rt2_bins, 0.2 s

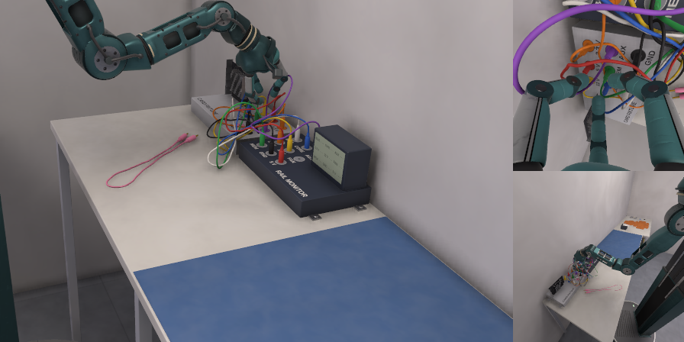R 593 -169 137, 42 9 -91, -58 79 -19, 27, tips 0 -22 153, 19 11 153, -18 10 153. Base. Camera -589 -1072 677, 71 54 -45, 63 -77 6

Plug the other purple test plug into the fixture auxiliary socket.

0 116 143 155 160 113 108 239 128 134 125 120 123 124 136 124 124 128 128 128
